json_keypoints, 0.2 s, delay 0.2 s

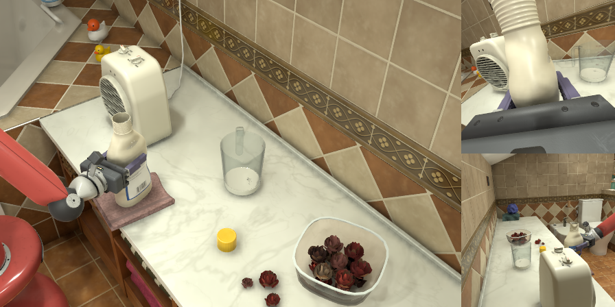R 480 -171 160, 92 39 -7, 39 -92 -1, 66. Camera 99 -1112 1004, 45 61 -65, 80 -60 0
{"arm": {"points": [370.1, -218.2, 167.7, 463.5, -131.9, 160.1, 497.0, -210.6, 159.0]}}

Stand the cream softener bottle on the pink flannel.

{"arm": {"points": [367.4, -217.7, 178.5, 465.9, -139.9, 170.8, 492.7, -210.6, 170.4]}}
